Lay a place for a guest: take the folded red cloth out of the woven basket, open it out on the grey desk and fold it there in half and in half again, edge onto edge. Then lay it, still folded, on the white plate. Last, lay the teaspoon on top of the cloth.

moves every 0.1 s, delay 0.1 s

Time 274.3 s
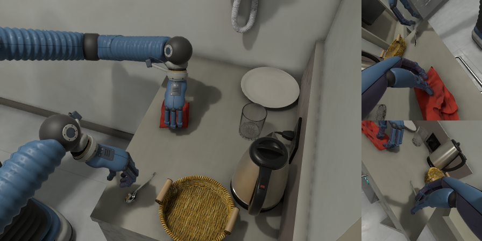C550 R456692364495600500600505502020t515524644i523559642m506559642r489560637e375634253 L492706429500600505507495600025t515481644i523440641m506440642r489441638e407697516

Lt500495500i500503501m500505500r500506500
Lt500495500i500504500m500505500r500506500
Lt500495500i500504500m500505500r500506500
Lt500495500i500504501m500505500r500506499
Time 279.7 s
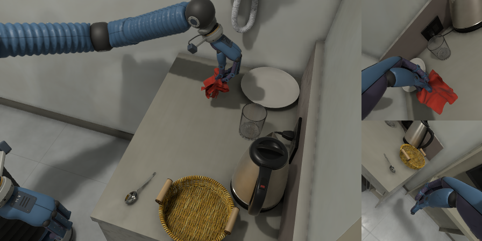C550 R426675323495600501598505481020t515524644i523559642m506559642r489560637e341624220 L535680451495600501402495520001t515472645i523456642m506458643r489458637e421682511

L520498506501482500500
L523498507500483499500
L527499509500485499500
L532501510501485499500
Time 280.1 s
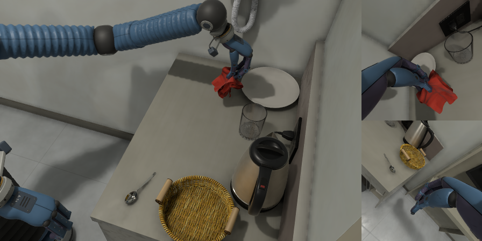C550 R426675323495600501598505481020t515524644i523559642m506559642r489560637e341624220 L545680454494600499400494494000t515472645i523456642m506458643r489458637e426681504

L536502512501484499500
L536504512500486499500
L533508511500490499500
L530512510501494499500
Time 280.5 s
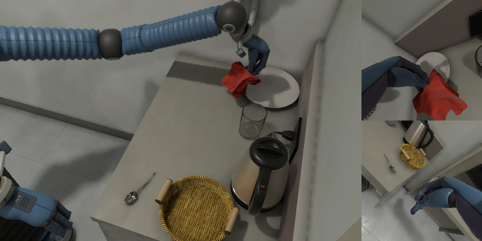C550 R426675323495600501598505481020t515524644i523559642m506559642r489560637e341624220 L560682459495600498404494472000t515472645i523456642m506458643r489458637e434678493

L527516509
L525518509
L525519509
L522517507
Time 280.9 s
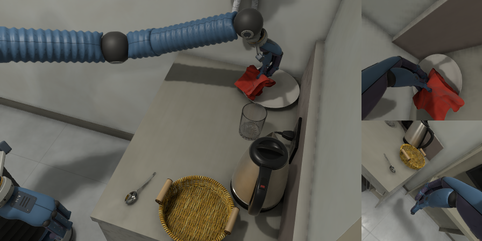C550 R426675323495600501598505481020t515524644i523559642m506559642r489560637e341624220 L572689464495600498406494466000t515472645i523456642m506458643r489458637e439675485

L518515506
L515513505
L514512504
L512510504
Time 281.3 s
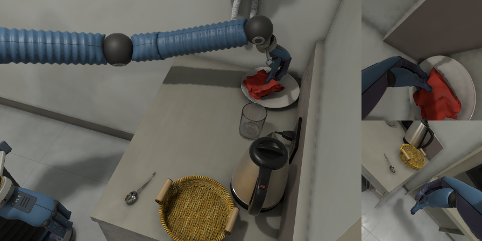C550 R426675323495600501598505481020t515524644i523559642m506559642r489560637e341624220 L581697467495600498406495467000t515472645i523456642m506458643r489458637e443672478

L509508504
L505505502
hold
L499498500
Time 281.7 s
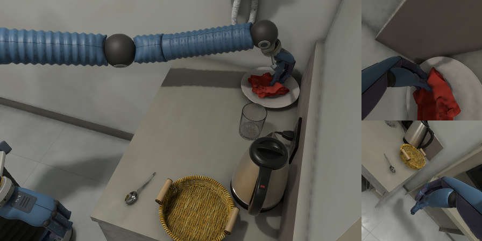C550 R426675323495600501598505481020t515524644i523559642m506559642r489560637e341624220 L586702468495600498406495467000t515472645i523456642m506458643r489458637e445670474

hold
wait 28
L498498500
L499500500
L499501500
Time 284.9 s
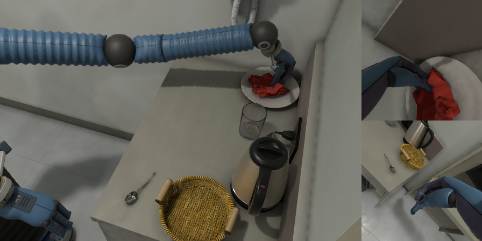C550 R426675323495600501598505481020t515524644i523559642m506559642r489560637e341624220 L586702469495600499406495467000t515472645i523456642m506458643r489458637e445670474

L499501499
L498501500
L498501500
L498501500
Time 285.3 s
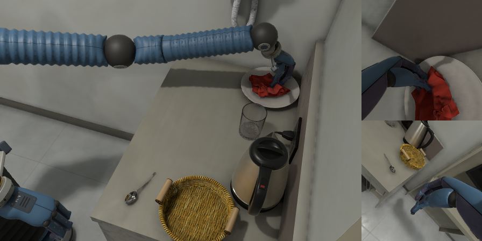C550 R426675323495600501598505481020t515524644i523559642m506559642r489560637e341624220 L586703469495600499406495467000t515472645i523456642m506458643r489458637e445670474

L499502500
L499502500
L498497500
hold
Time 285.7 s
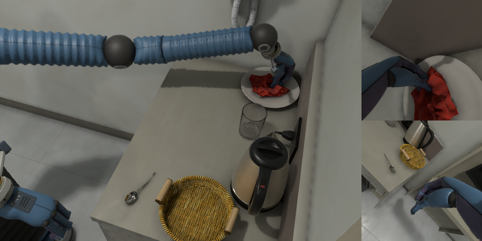C550 R426674323495600501598505481020t515524644i523559642m506559642r489560637e341624220 L586704469496600499406495467000t515472645i523456642m506458643r489458637e445670474

hold
hold
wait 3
Lt500494500i499500499m500499499r500495501
Lt500505500i500487501m500486500r500482501
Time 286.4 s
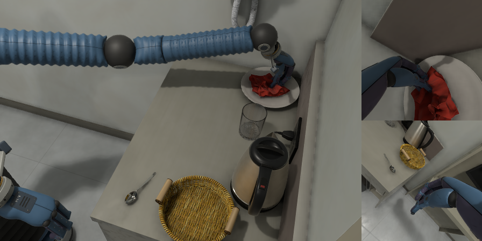C550 R426675323495600501598505481020t515524644i523559642m506559642r489560637e341624220 L586704469495600499406495467000t515472645i523456642m506458643r489458637e445670474

Lt500515499i501482500m500472501r500477501
Lt500517500i500477501m500479500r500478500
Lt500514499m500487499r500487499
Lt500505499i499490500m500494499
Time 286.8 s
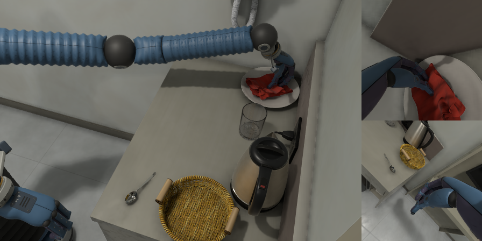C550 R426675323495600501598505481020t515524644i523559642m506559642r489560637e341624220 L586704469495600499406495467034t515484644i523437642m506434643r489434638e445670474

Lt500501500i500494500m500497500
Lt500499500
Lm500501500
Lt500498500i501500500r500502500
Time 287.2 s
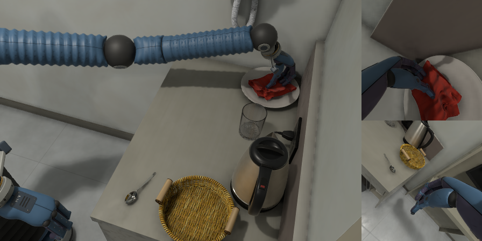C550 R426675323495600501598505481020t515524644i523559642m506559642r489560637e341624220 L586704469496600499406495467045t515488644i523427642m506428642r489428637e445670474

Lt500493501i500503500m500502500r500505500
Lt500492501i500505499m500502499
Lt500495501i500504500r500504500
Lt500499500m500502500r500503500
hold
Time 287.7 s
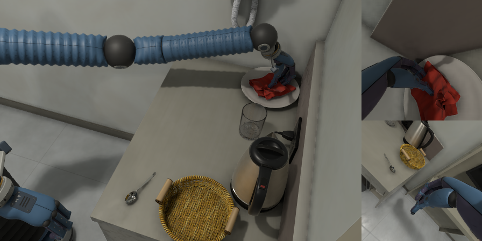C550 R426675323495600501598505481020t515524644i523559642m506559642r489560637e341624220 L586704469495600499406495467035t515481645i523431642m506431641r489434637e445670474

Lt500501499r500502500
L498496499m500501500
L498492499r500502500
L498485499i500501500m500501500
L496478499m500501500
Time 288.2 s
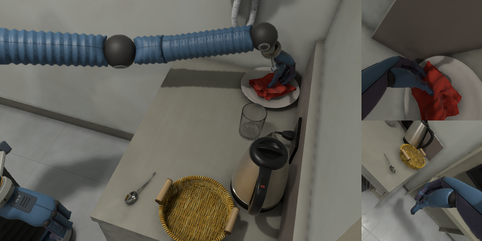C550 R426675323495600501598505481020t515524644i523559642m506559642r489560637e341624220 L586703468495600499406495467034t515482644i523432642m506433642r489437637e445670474

L492474496t500504500i500499501m500498501r500493500
L485474491500502500500t500507500i500497501m500496501r500491500
L478476486500505500500i500497500m500496500
L474480484500506500500
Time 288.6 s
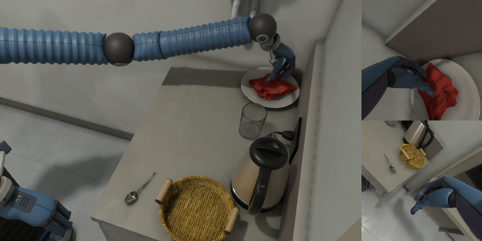C550 R426675323495600501598505481020t515524644i523559642m506559642r489560637e341624220 L582693466496600499405496469041t515487644i523430643m506430643r489430637e444670477

L475482485500505501500
L481487488499503501500
L487491492
hold
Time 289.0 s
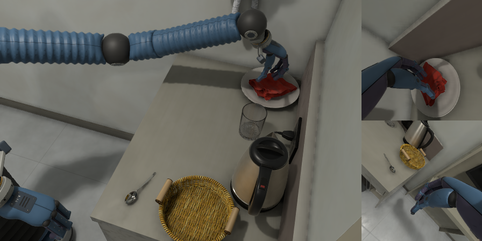C550 R426674323495600501598505481020t515524644i523559642m506559642r489560637e341624220 L573688460495600499403495475044t515489644i523429642m506429642r489429637e440675483

L497497499500501500500
L499498500
L499497500500500500500
L497497499t500498500i500502500m500502500r500502500
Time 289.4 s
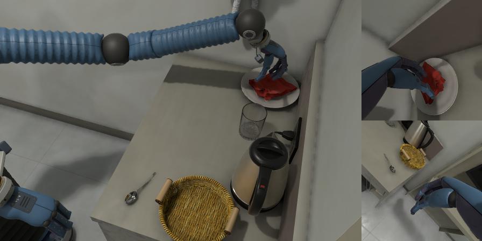C550 R426675323495600501598505481020t515524644i523559642m506559642r489560637e341624220 L573687460495600499403495475044t515489644i523429642m506429642r489429637e440675483

L492497497500501500500t500495500i500506500m500506500r500506500
L485496495500503500500t500492500i500509500m500509500r500509500
L475494492500505501500t500495500i500505500m500505500r500505500
L464492487500506501500t500495500i500505500m500505500r500505500
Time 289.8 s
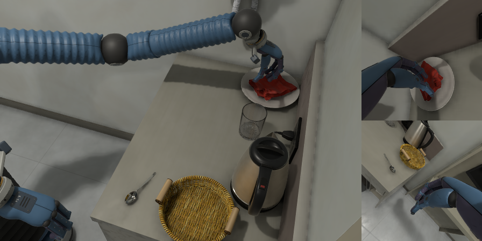C550 R426675323495600501598505481020t515524644i523559642m506559642r489560637e341624220 L569687458495600499403495478030t515482644i523437642m506436642r489436637e438677485

L455491483500508501500t500499500i500501500m500501500
L450491482500509501500t500494500i499503499m500502499r500502500
L449491480499510502500t500498500i500501500m500501500
L449492478499510502500t500498500i500501500
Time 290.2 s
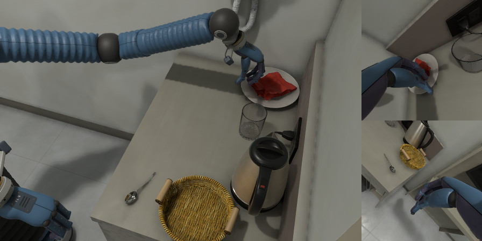C550 R426674323495600501598505481020t515524644i523559642m506559642r489560637e341624220 L550684451494600500401494490023t515477644i523440642m506439642r489439637e431683495

L450492475500510502500t500501500r500499500
L451494473500510502500t499500500r501500500
L453494470500510502500r500501500
L454496467500510502500r500501500
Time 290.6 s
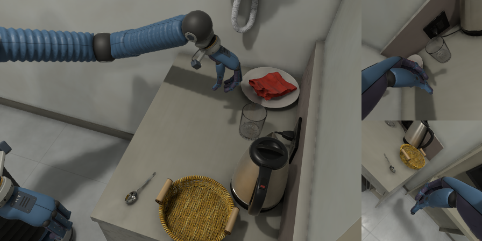C550 R426675323495600501598505481020t515524644i523559642m506559642r489560637e341624220 L529682440493600501400493504022t515477644i523440642m506440642r490439637e424688503

L456497464500511502500
L458498462500511502500t501500500r500499500
L460500461500511502500
L461500460500510502500
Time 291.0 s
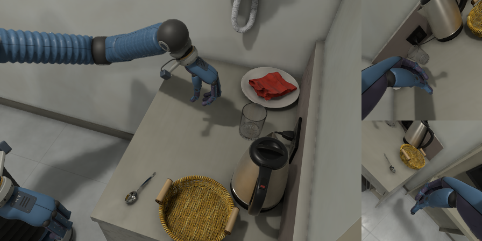C550 R426675323495600501598505481020t515524644i523559642m506559642r489560637e341624220 L511682425491600503402491520022t515477644i523440642m506440642r490439637e421692503

L462500459500510502500
L462500459499511502500
L462501459500511501500
L463502458500510501500
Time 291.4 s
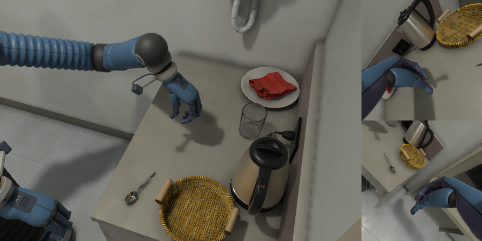C550 R426675323495600501598505481020t515524644i523559642m506559642r489560637e341624220 L496683408490599504407489535022t515477644i523440642m506440642r490439637e422697498

L466503458500510501500
L469506458500510502500
L473508460500508501500
L476509461499506500500
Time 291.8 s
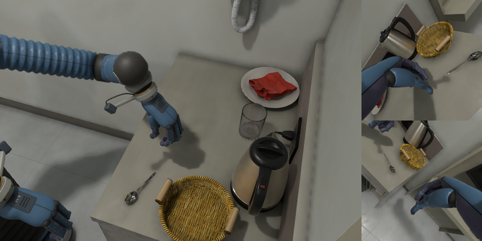C550 R426675323495600501598505481020t515524644i523559642m506559642r489560637e341624220 L482685390489599507413488548022t515477644i523440642m506440642r490439637e424701488

L478511461499505500500
L481512462500505500500
L483513464500504500500
L485511468500504500500
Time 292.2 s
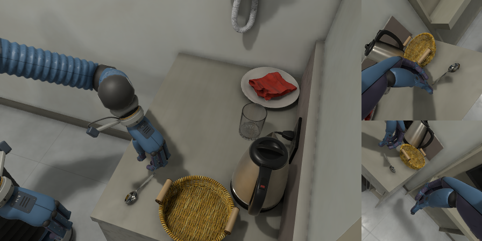C550 R426675323495600501598505481020t515524644i523559642m506559642r489560637e341624220 L474691373490599507417488554022t515477644i523440642m506440642r490439637e426706478

L490507478500503500500
L494503487
L496500494499501500500
hold
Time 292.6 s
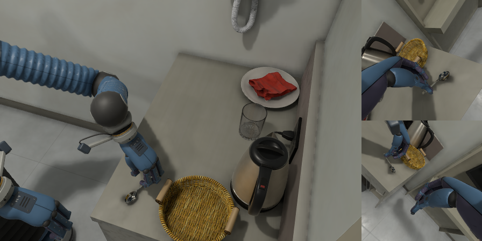C550 R426675323495600501598505481020t515524644i523559642m506559642r489560637e341624220 L471694365490599508419488557022t515477644i523440642m506440642r490439637e426709471

hold
L499504500
L499510499
L499517498500499500500
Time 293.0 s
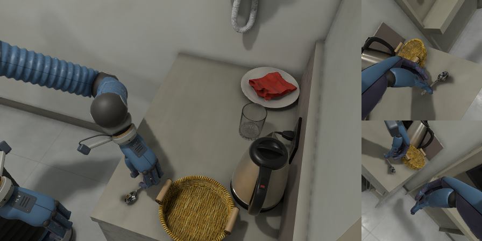C550 R426675323495600501598505481020t515524644i523559642m506559642r489560637e341624220 L470696365490599507419488558022t515477644i523440642m506440642r490439637e426710471

L499520498
L499517498
L499511499
L499507499
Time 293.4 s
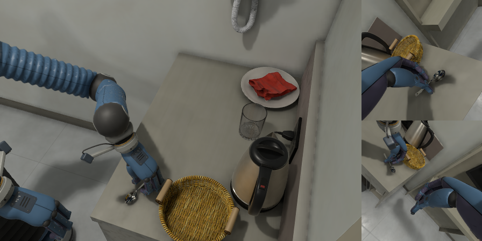C550 R426675323495600501598505481020t515524644i523559642m506559642r489560637e341624220 L470704364490599507419488557022t515477644i523440642m506440642r490439637e422713472

L499504500
L499501500
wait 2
Lt500497500i500502501m500503500r500503500
Lt500495500i500504501m500505500r500505500
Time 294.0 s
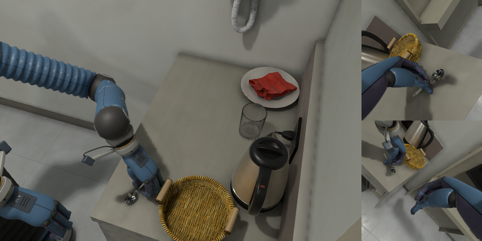C550 R426675323495600501598505481020t515524644i523559642m506559642r489560637e341624220 L470706364490599507419488557022t515477644i523440642m506440642r490439637e421714473

Li500504500m500505500r500505500
Lt500496500i500505500m500505500r500505500
Lt500496499i500505500m500505500r500505500
Lt500496499i500505500m500505500r500505500
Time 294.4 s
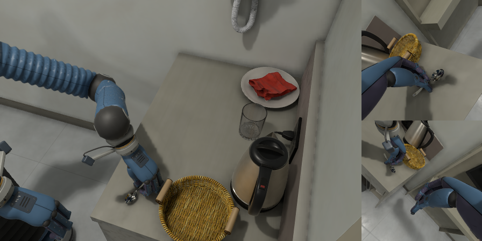C550 R426675323495600501598505481020t515524644i523559642m506559642r489560637e341624220 L470706364490599507419488557011t515472644i523446642m506446642r490445637e421714473

Lt500496499i500505500m500505500r500505500
Lt499500500i500502500m500501500r500505500
Lt500496500i500502499m500501499r500505500
Lt500491500i499503498m500502498r500503500
